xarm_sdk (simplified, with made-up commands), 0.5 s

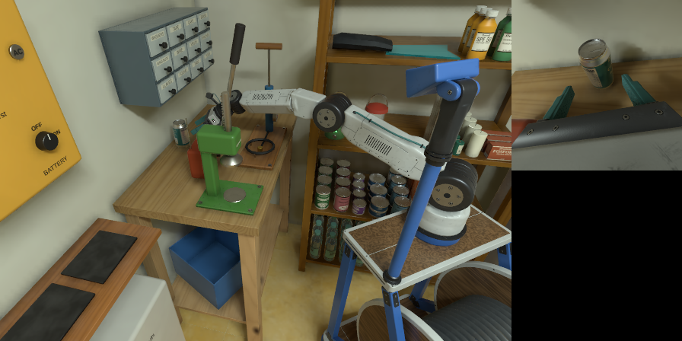R 1004 608 997, 30 81 -50, 93 -38 -4, 88. Camera -244 787 1617, 77 -28 -58, -36 -93 -3
arm.set_servo_cartesian([1003.7, 608.0, 997.5, -174.9, -59.8, 63.5])
arm.set_gripper_position(680)

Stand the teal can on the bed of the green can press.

arm.set_servo_cartesian([1015.9, 628.5, 989.9, -175.6, -63.2, 61.7])
